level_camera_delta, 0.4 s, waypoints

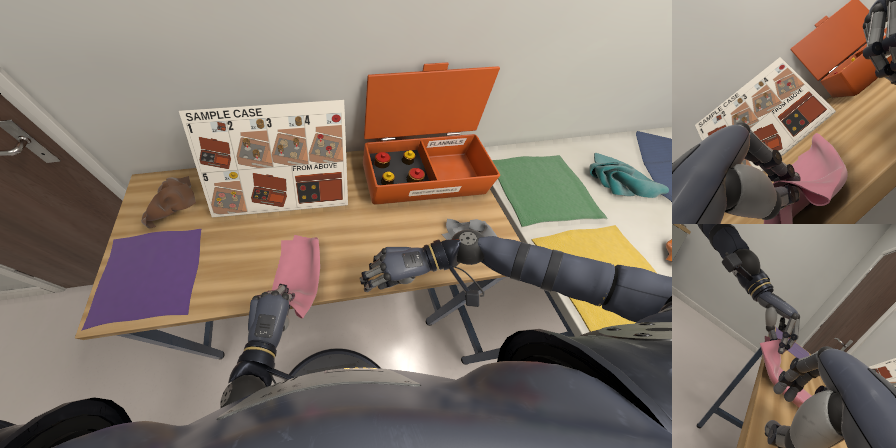R 93 606 207, -50 87 -7, -86 -50 -13, 28, tips 15 25 124, 24 69 125, 6 68 125, -10 40 66, -21 39 60. L -112 610 178, 6 81 59, -9 59 -80, 0, tips 15 -37 126, 24 -49 125, 6 -50 126, -11 -43 56, -22 -42 51. Base. Head -8 58. Camera 1525, 0 85 53, 100 0 0

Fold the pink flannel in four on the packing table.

R500500500500500500499t500500500i500500500m500500500r500500500l500500500 L499499502498500500500t505461480i495518491m497519488r500500500l500500500 B500500500
